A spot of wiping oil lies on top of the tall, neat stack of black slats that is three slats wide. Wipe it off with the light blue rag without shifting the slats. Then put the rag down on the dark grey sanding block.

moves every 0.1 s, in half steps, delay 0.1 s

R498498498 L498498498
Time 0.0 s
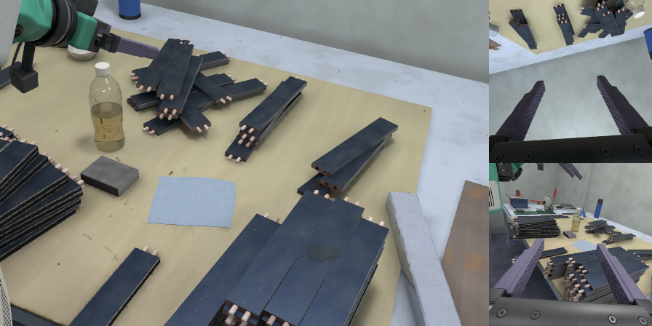C538 R530610322445507583583495555080e507609226 L465580427542550576416491553080e376582395

L500506500494494493500
L505518503486486485500
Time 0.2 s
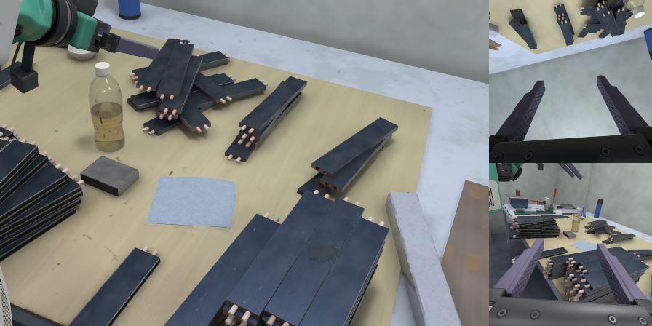C538 R530610322445507583583496555080e507609226 L465580427542550576415492553080e376582395

L512534508475476473500
L517548512467468462500
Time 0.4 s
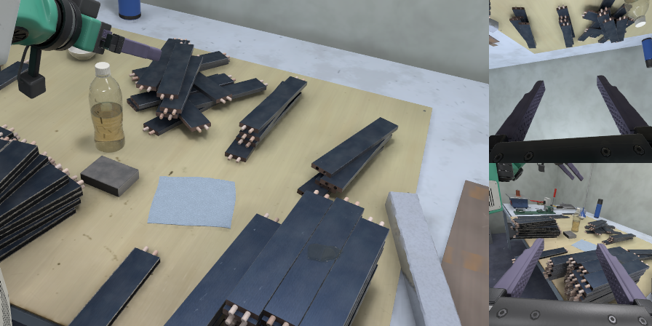C538 R530610322445507583583496555080e507609226 L466583428541552575412501547080e377581395

L520560516461460456500
L522568515456452451500
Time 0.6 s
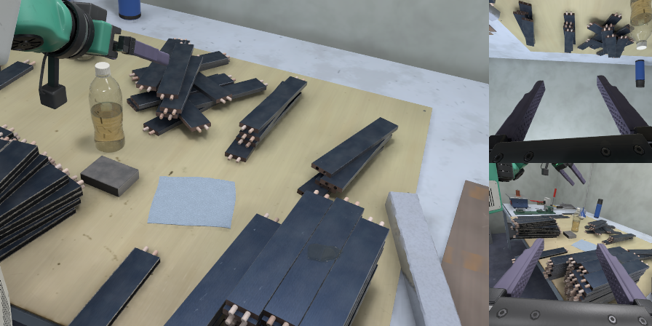C538 R530610322445507583583496555080e507609226 L468589429539556573408520534080e378581397

L522572515455448449500
L522572517456446451500
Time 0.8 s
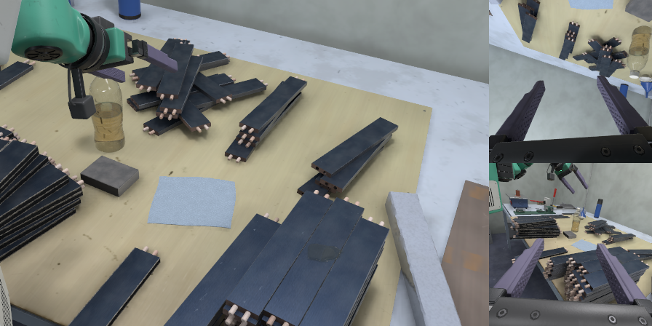C538 R530610322445507583583496555080e507609226 L471596431537561571410541512080e380580398

L524572517456444453500e531504528
L522572516458442452500e535508527
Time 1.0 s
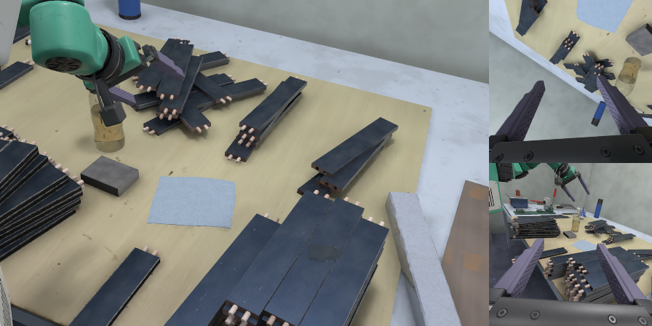C538 R530610322445507583583496555080e507609226 L473604433534566568418556486080e382579401

L520572516461440454500
L520572518461438456500
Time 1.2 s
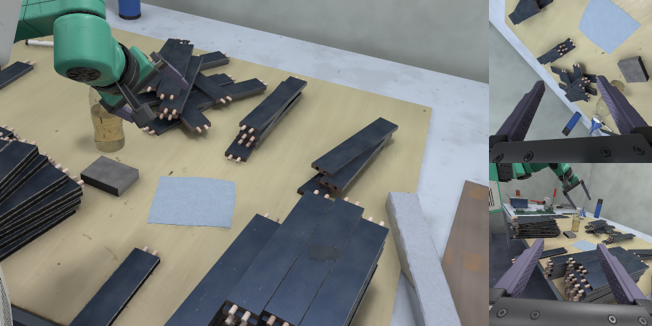C538 R530610322445507583583496555080e507609226 L476612435531570565435565461080e386580404

L519572518462436457500
L519572518464434459500
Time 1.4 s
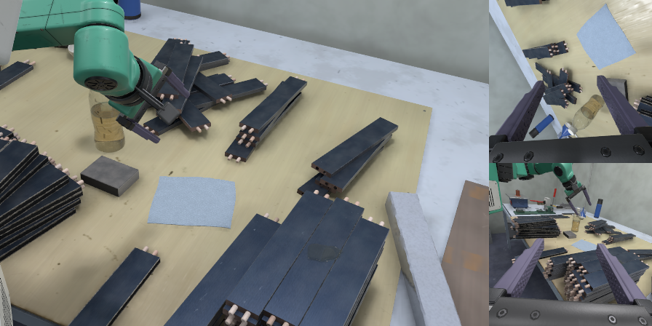C538 R530610322445507583583496555080e507609226 L478620438528574561457566439080e389581406

L517572519466432460500
L515572519466432460500
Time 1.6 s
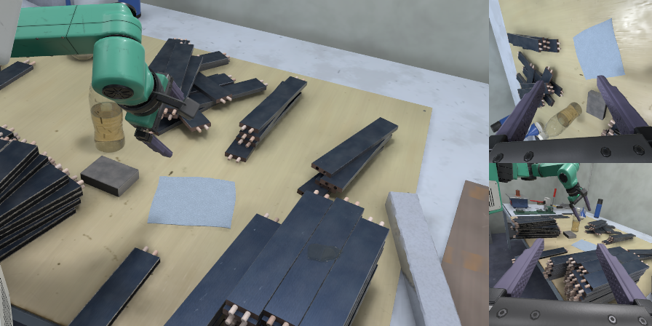C538 R530610322445507583583496555080e507609225 L480628440524578557483561423080e393581408

L512572518469430462500
L512572518469428464500
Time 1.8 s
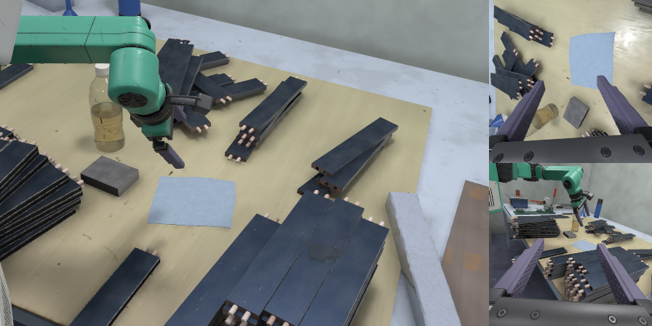C538 R530610322445507583583496555080e507609225 L482636442521582553512552415080e396581410

L511572520472426467500
L509572521473426469500
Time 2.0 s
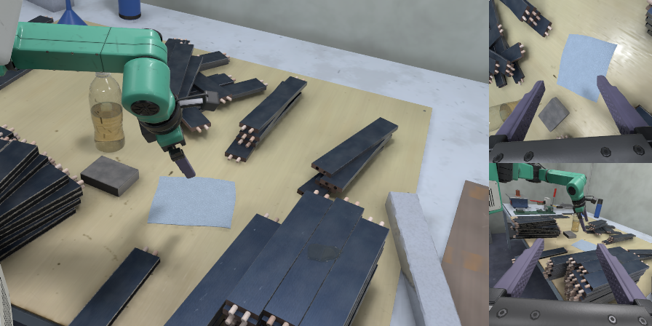C538 R530610322445507583583496555080e507609225 L483644444518585549541539417080e400582412

L509572521474426469500
L509572521475424471500
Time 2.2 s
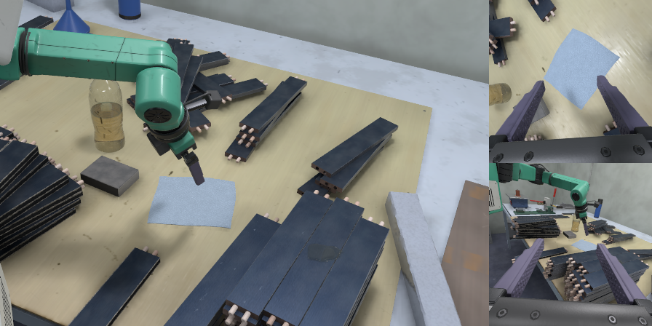C538 R530610322445507583583496555080e507609225 L485652447514588545565525429080e405584413

L507572521478428476500
L505572521483436479500
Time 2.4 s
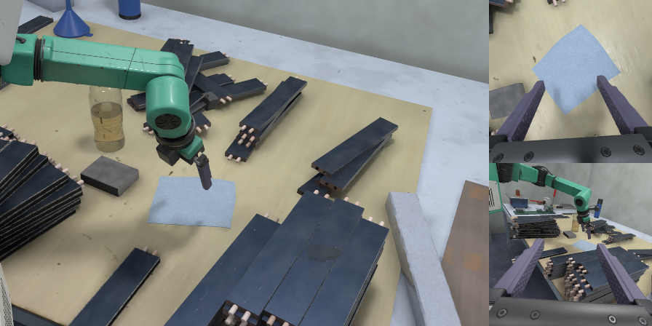C538 R530610322445507583583496555080e507609225 L486660449511591540585512448080e409585415

L505566521488450484500
L502556518491466490500e536512504
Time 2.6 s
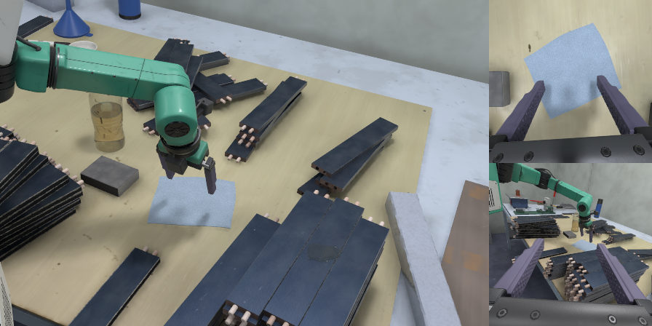C538 R530610322445507583583496555080e507609225 L486668452508593537595504468080e413588415

L501542514497482495500
L503528512
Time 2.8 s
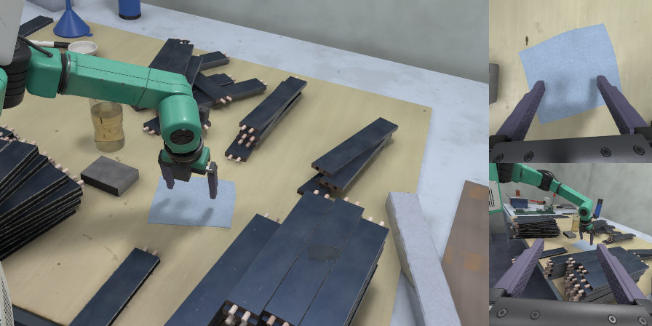C538 R530610322445507583583496555080e507609225 L487674454507593535598501478080e417589416

L499520504500498500500
hold
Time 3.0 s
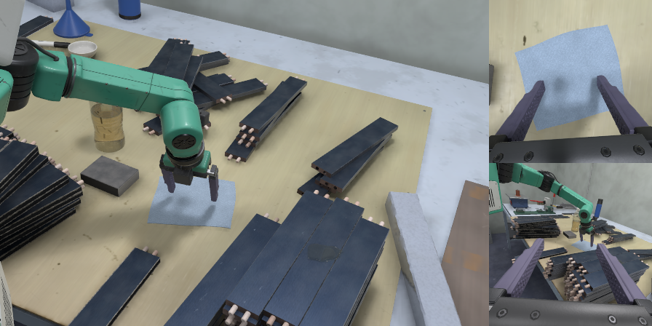C538 R530610322445507583583496555080e507609225 L487677455507593535598500480080e419590416

hold
hold
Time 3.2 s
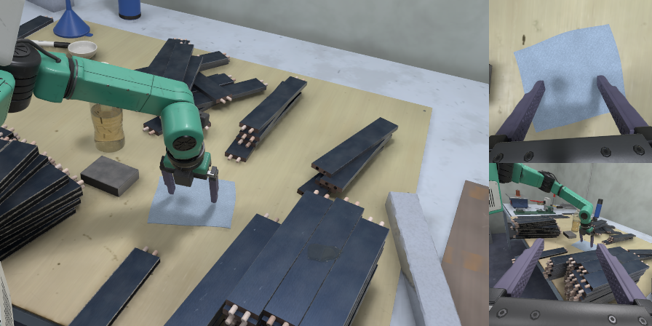C538 R530610322445507583583496555080e507609225 L487678455507593535598500480080e420591416

hold
hold
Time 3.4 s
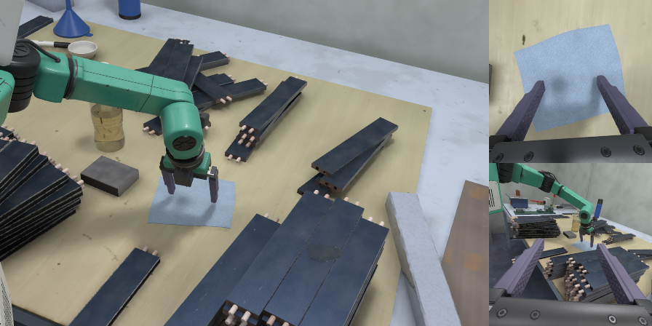C538 R530610322445507583583496555080e507609225 L487678455507593535598500480080e420590416

L498496498
hold
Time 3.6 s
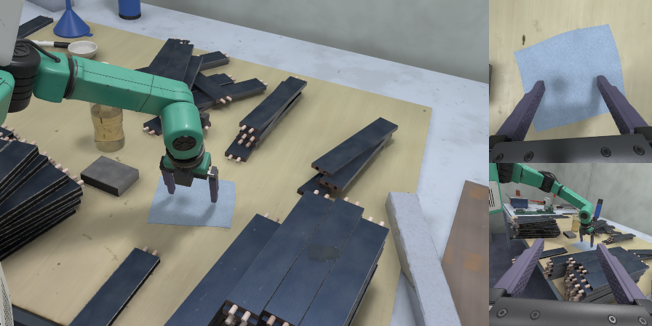C538 R530610322445507583583496555080e507609225 L487678455507593535598500480080e420590416

hold
hold
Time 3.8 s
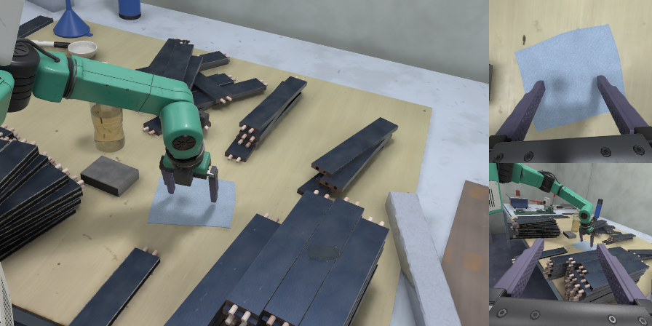C538 R530610322445507583583496555080e507609225 L487677455507593535598500480080e420590416

L500500500
L500504500
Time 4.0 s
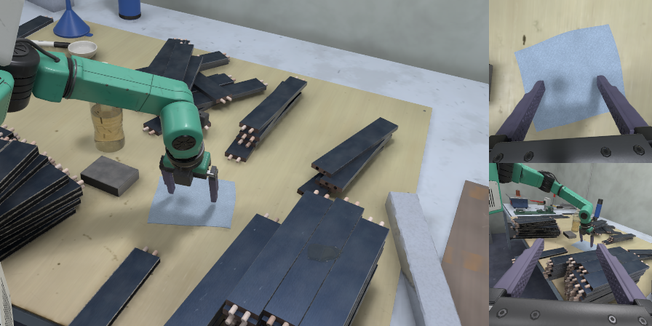C538 R530610322445507583583496555080e507609225 L487677455507593535598500480080e420590416

L500508500
L500510500500502498500
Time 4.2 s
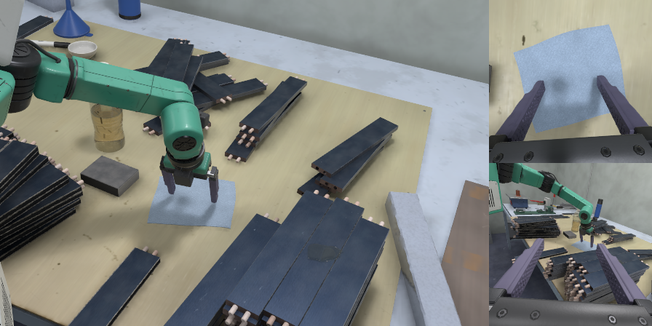C538 R530610322445507583583496555080e507609225 L487678455507593535598500480080e420591416

L500510500
L498510500
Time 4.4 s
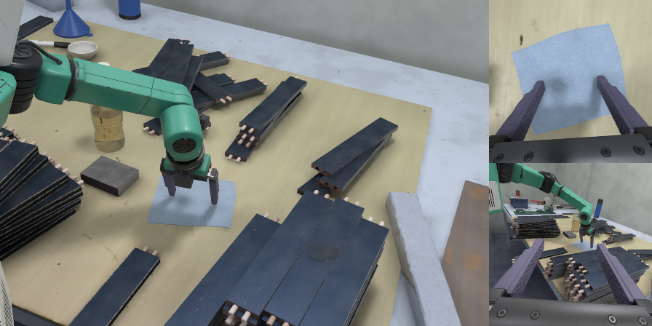C538 R530610322445507583583496555080e507609225 L487680455508593535598500479080e420591416

L500510500
L500510500
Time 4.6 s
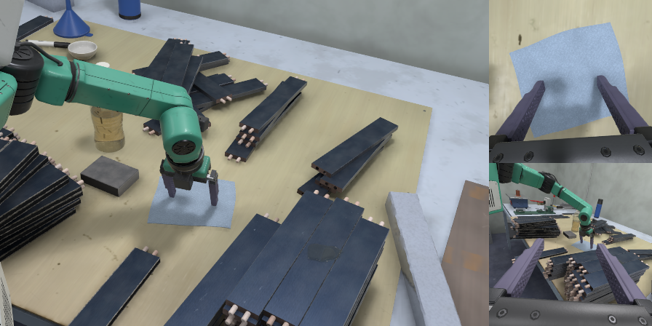C538 R530610322445507583583496555080e507609225 L487681455508593535598500479080e421591416

L500510498
L498510498
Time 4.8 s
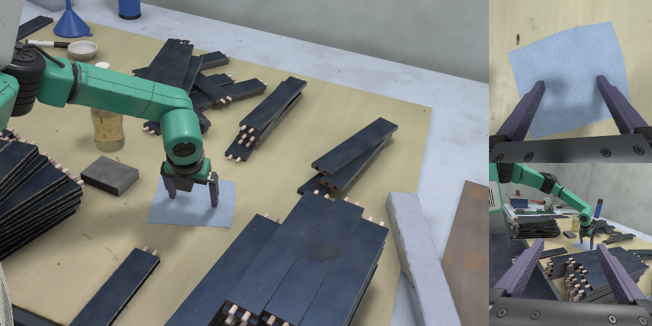C538 R530610322445507583583496555080e507609225 L487682456508593535598500479080e421592416

L498498498
hold
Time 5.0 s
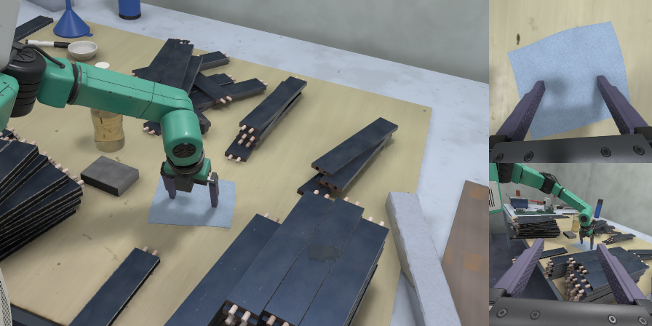C538 R530610321445507583583495555080e507609225 L487682455507593535598500479080e422592416

hold
hold
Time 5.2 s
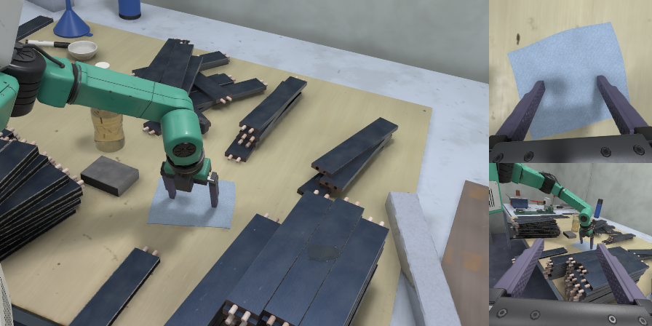C538 R530610322445507583583496555080e507609225 L487682456508593535598500479080e422592416

hold
hold
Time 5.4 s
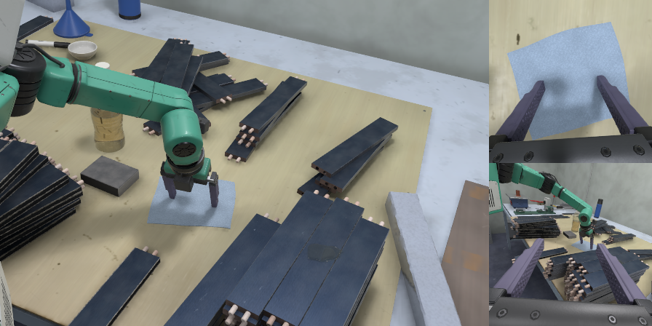C538 R530610322445507583583496555080e507609225 L487682455508593535598500479080e421592416

L500500498500500500490
L499500496500500500490
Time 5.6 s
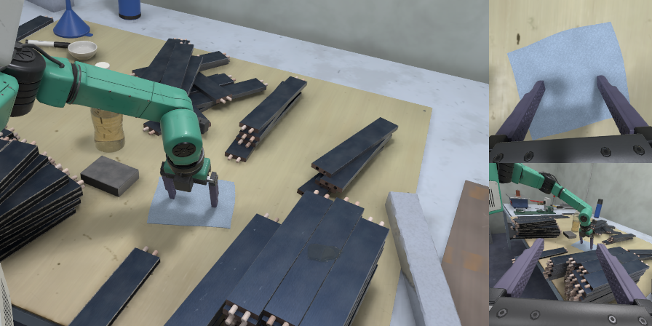C538 R530610322445507583583496555080e507609225 L487682455508593535598500479080e421592416

L499500494500500500490
L497500495500500500490
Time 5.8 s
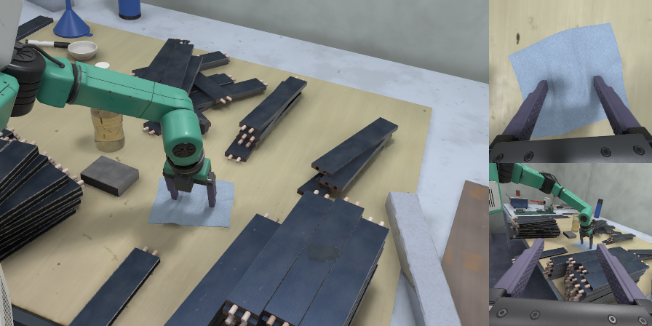C538 R530610322445507583583496555080e507609225 L487682455508593535598500479063e421592416

L497500495500500500490
L497500497500500500490
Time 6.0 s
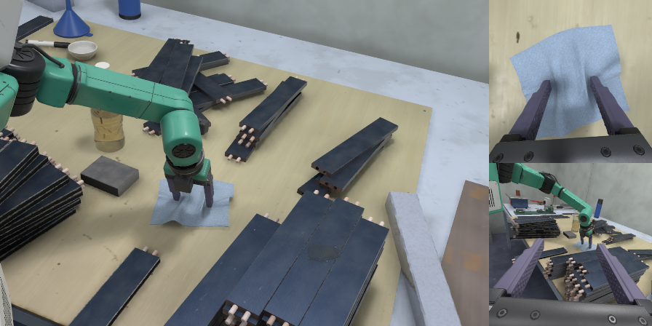C538 R530610322445507583583496555080e507609225 L487682455507593535598500479053e421592416

L499500496500500500490
L499500496500500500490
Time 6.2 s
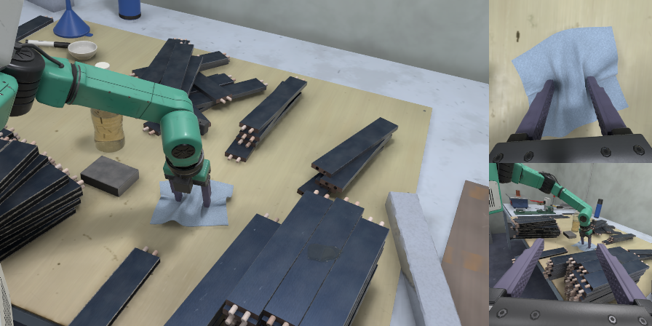C538 R530610322445507583583496555080e507609225 L487682454507593535598500479043e421592416

L497500495500500500490
L497500495500500500490
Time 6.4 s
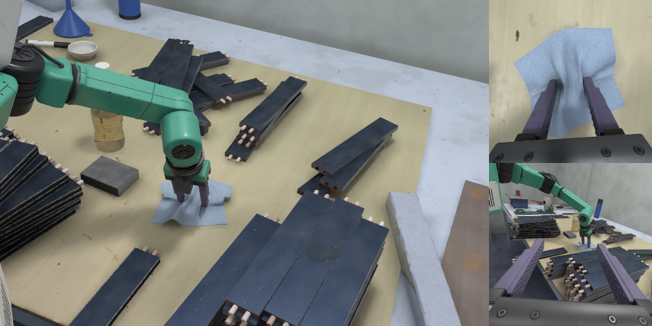C538 R530610322445507583583496555080e507609225 L487682454507593535598500479033e421592416

L497500497500500500490
L497500497500500500490
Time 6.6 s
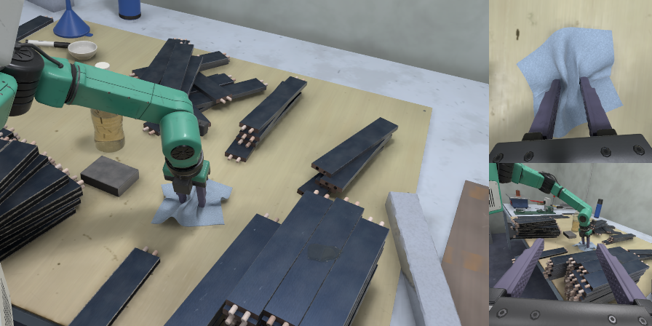C538 R530610322445507583583496555080e507609225 L487682454507593535598500479023e421592416

L497500497500500500490
L499500496500500500490
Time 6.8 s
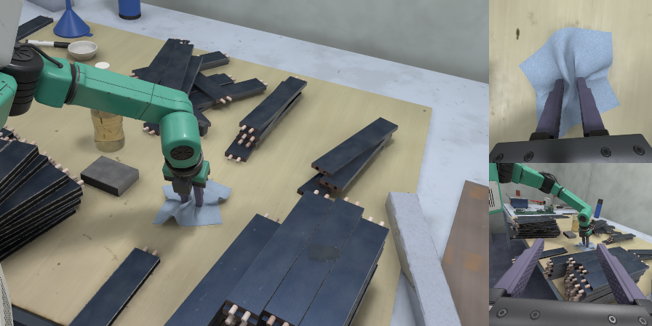C538 R530610322445507583583496555080e507609225 L487682453507593535598500479013e421592416

L500500498500500500494
L500500498500500500495
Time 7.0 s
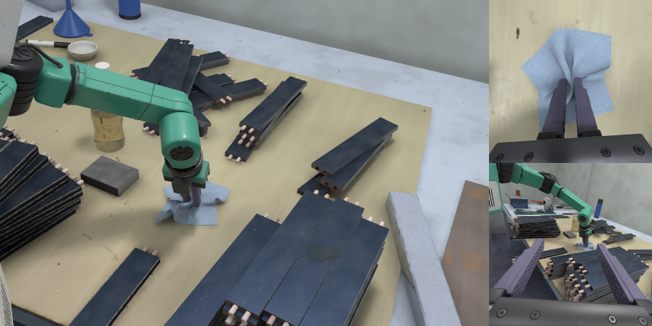C538 R530610322445507583583496555080e507609225 L487682453507593535598500479005e421592416

hold
L500500500
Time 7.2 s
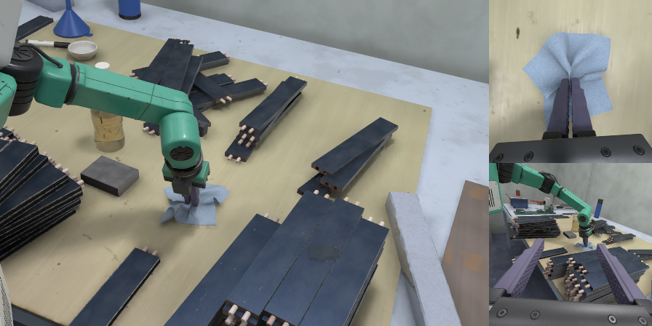C538 R530610322445507583583496555080e507609225 L487682453507593535598500479004e421592416

hold
L500494500
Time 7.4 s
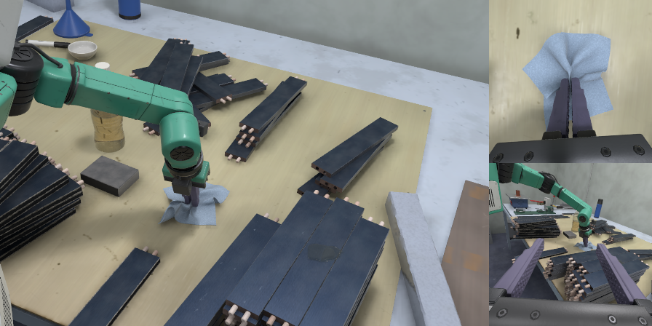C538 R530610322445507583583496555080e507609225 L487682453507593535598500479004e421592416

L500474498
L500448500500502498500
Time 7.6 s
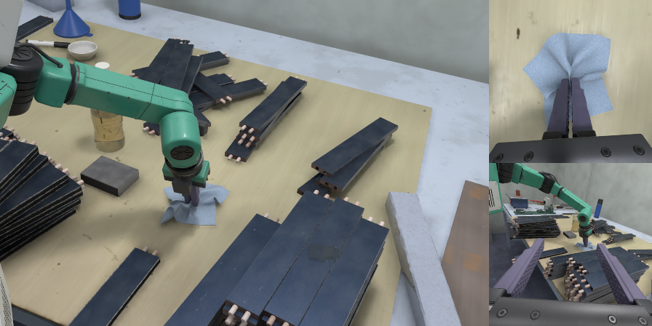C538 R530610322445507583583496555080e507609225 L487681453507593535598500479003e421592416

L500418498500506498500
L499398496500512500500
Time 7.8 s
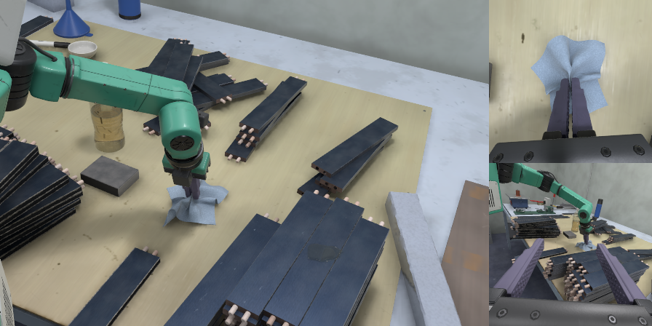C538 R530610322445507583583496555080e507609225 L487675453508593535598500478003e418590416

L503392493500520500500
L509394488500526500500
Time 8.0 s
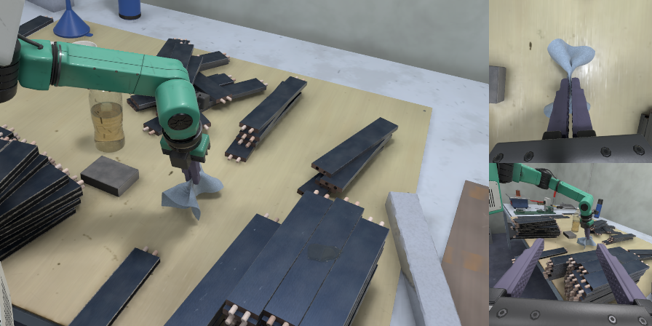C538 R530610322445507583583496555080e507609225 L487663453510593534596499473003e414587416

L518398480500528500500
L528402469500526500500
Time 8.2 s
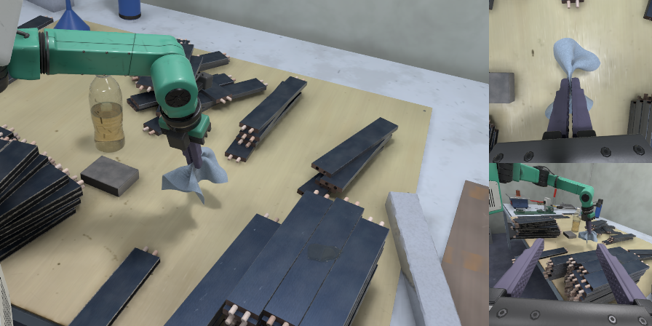C538 R530610322445507583583496555080e507609225 L488652451514593533593499463003e411585415

L535410455500526500500
L544422443500528500500
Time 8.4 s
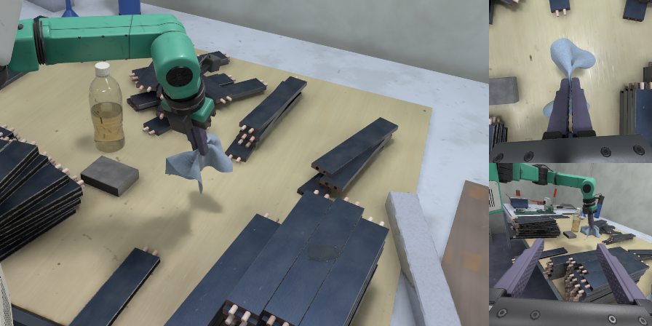C538 R530610322445507583583496555080e507609225 L492642448517593532589499454003e410584415

L550436433500528502500
L557450426500526500500
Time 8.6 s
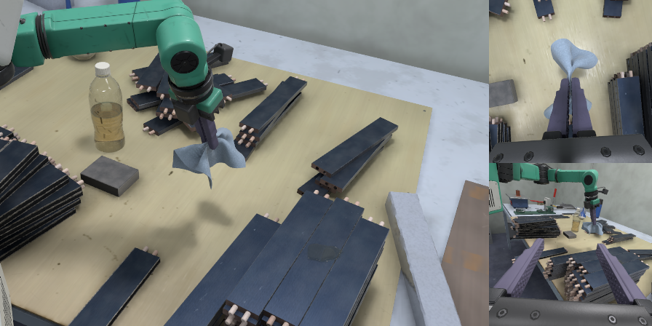C538 R530610322445507583583496555080e507609225 L497634442520593530584499445003e412583415

L564464420500526500500
Re500502502 L565476417500526500500e558490503
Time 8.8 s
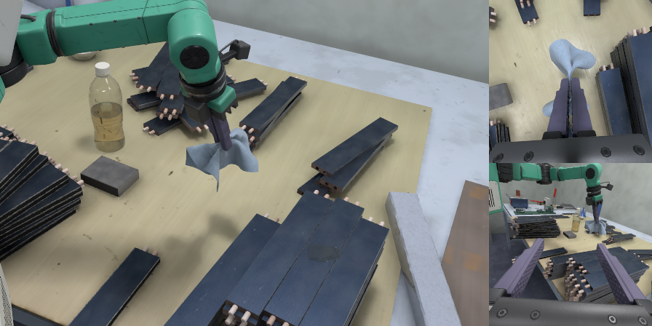C538 R530610322445507583583496555080e507609225 L503630434523593528578499438003e416583416

L567486415500528500500
L564494414500528498500
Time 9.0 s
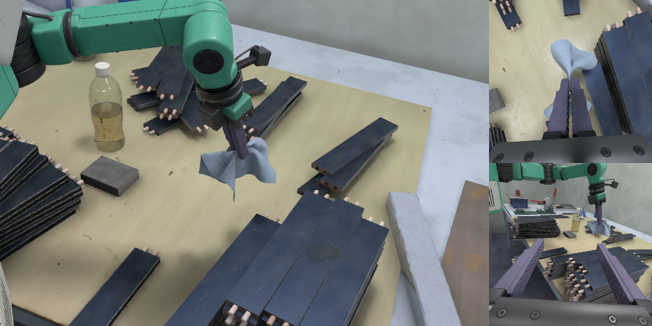C538 R530610322445507583583496555080e507609225 L510628425525593526572500430003e422582416

L564498414500528498500
L564500414500528498500
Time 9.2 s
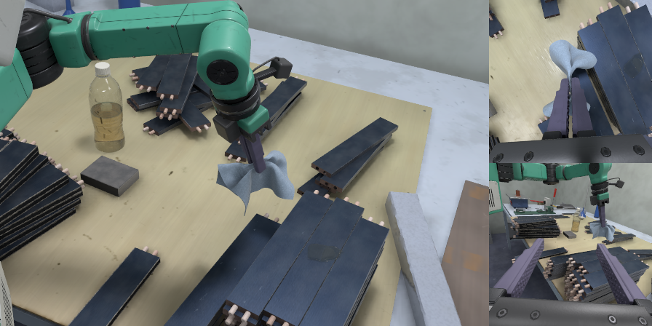C538 R530610322445507583583496555080e507609225 L517627416528593523564500423003e429581416

L564506414500526500500
L565512415500526500500
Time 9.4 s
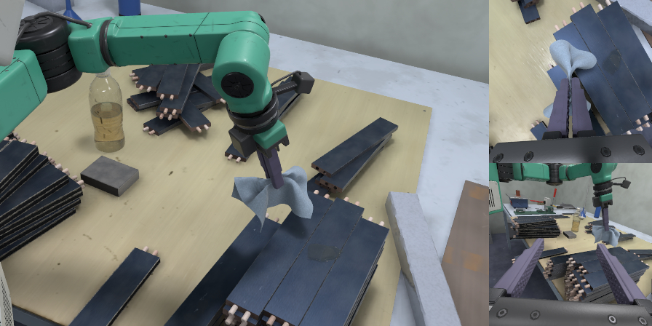C538 R530610322445507583583496555080e507609225 L524628407530593520556500417003e436581415

L563518416500528498500
L559528419500528498500e564506473
